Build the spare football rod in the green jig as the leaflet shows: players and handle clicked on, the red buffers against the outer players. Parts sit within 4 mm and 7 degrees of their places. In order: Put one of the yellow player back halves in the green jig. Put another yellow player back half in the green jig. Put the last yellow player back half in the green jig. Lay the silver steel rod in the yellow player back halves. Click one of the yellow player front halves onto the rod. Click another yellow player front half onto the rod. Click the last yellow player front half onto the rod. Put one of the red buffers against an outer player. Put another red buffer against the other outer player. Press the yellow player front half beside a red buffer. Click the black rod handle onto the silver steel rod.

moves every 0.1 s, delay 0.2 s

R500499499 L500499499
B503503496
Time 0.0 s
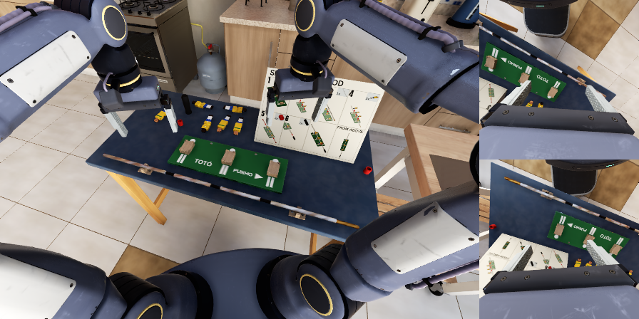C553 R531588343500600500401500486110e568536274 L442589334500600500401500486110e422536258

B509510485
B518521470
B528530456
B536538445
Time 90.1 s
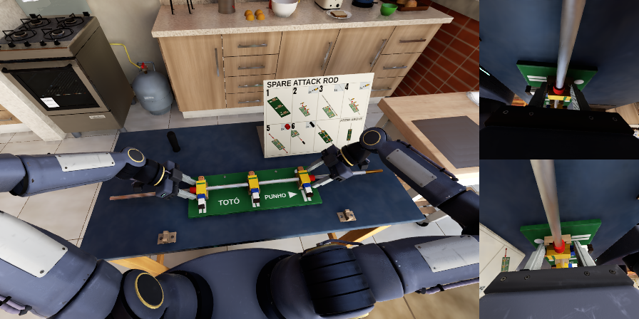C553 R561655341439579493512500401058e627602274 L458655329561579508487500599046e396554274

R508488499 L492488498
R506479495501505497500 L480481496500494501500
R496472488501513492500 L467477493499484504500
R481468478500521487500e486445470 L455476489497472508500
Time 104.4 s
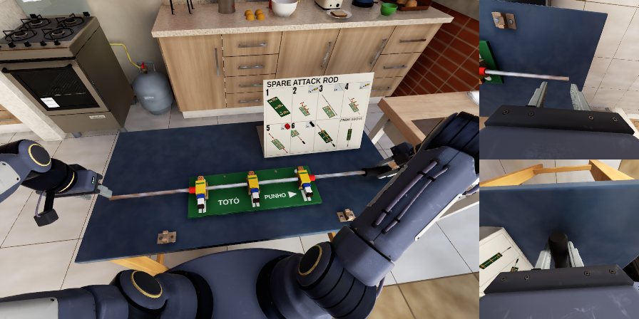C553 R627658350456589513513521403031e596567305 L397630310497598521401500487046e424535234

hold
hold
hold
R499499499
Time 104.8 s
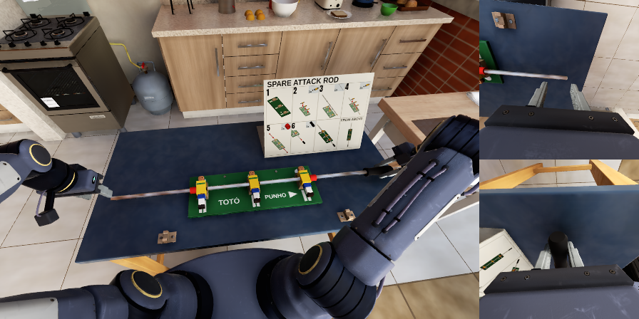C553 R629658351456589513513521403031e597569305 L398630311497598521401500487046e425535234

R496499498
R496500498
hold
hold
R498500499500500500535
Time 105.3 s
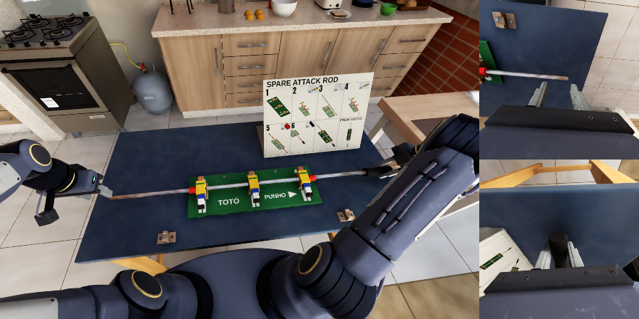C553 R628658350456589513513521403031e596568305 L398630311497598521401500487046e424535234

hold
hold
hold
hold
hold
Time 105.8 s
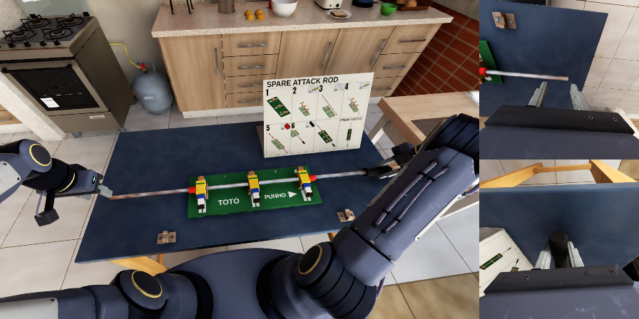C553 R627658350456589513513520403033e596568305 L398630311497598521401500487046e424535234

hold
hold
R502494499
R505487498
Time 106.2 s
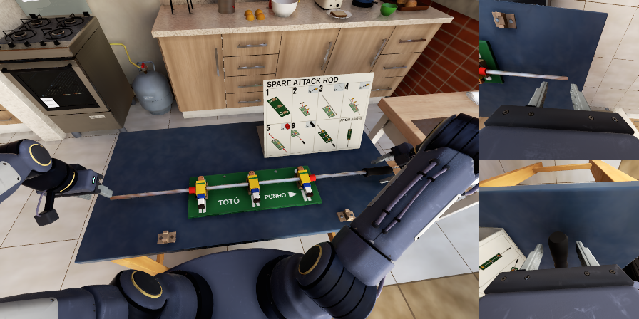C553 R627658350456589513513520403066e596568305 L398630310497598521401500487046e424535234

R509477496
R512466495
R511458495
R506456496e495489494
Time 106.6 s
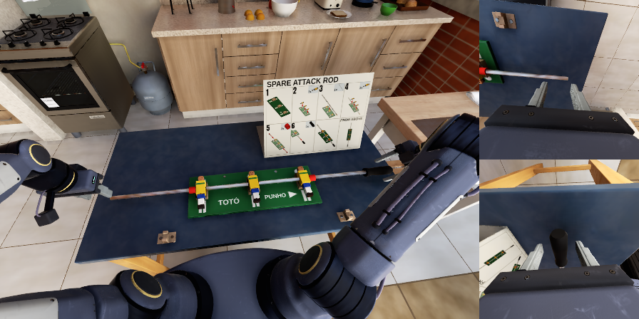C553 R630651350456589513513521403066e596566303 L398630310497598521401500487046e424535234

R502461498e494491496
R500469499
R499482499
R499492499
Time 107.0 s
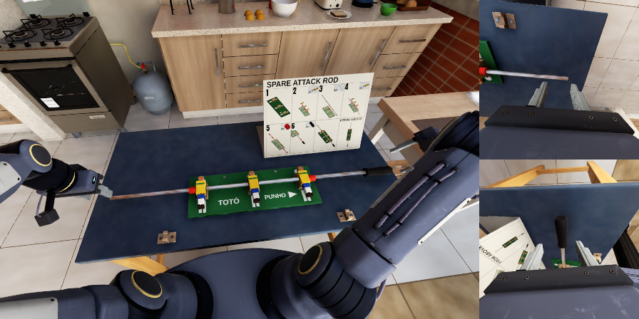C553 R633635349456589513513521403066e595562301 L398630311497598521401500487046e424535234

hold
hold
hold
hold
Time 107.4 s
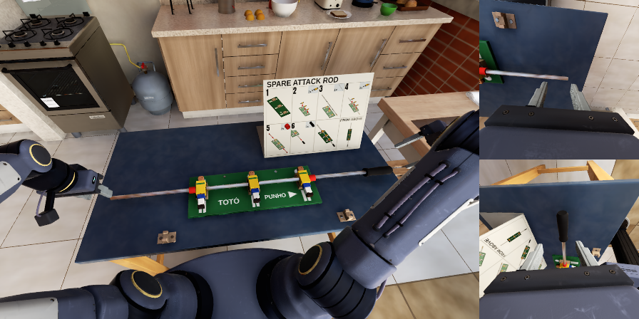C553 R633632349456589513513520403066e594562300 L398630311497598521401500487046e424535234

hold
hold
hold
hold
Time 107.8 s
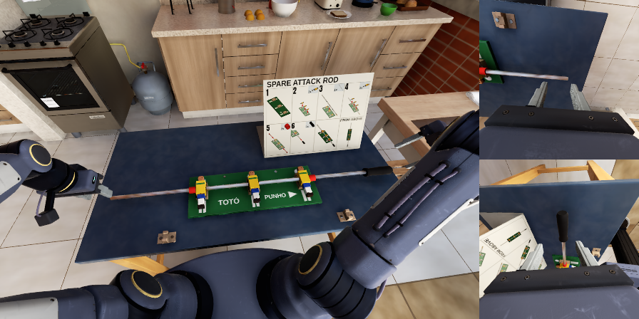C553 R633632349456589513513521403066e594562300 L398630311497598521401500487046e424535234

hold
hold
hold
hold
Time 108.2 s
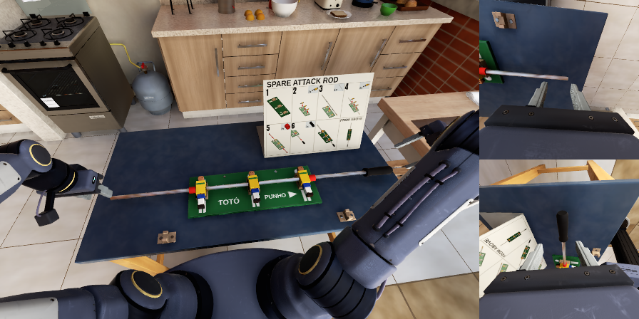C553 R633632349456589513513521403066e594562300 L398630311497598521401500487046e424535234

done
